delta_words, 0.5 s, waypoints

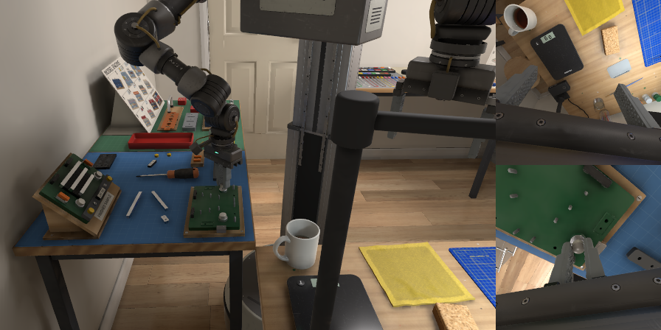R -64 538 904, 0 100 0, -74 0 67, 16. L 298 227 525, 0 100 0, 81 0 -59, 110. Camera 590, 1 47 88, 100 -2 0

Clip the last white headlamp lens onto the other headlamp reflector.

R down 12 near 1 close 16 L right 0
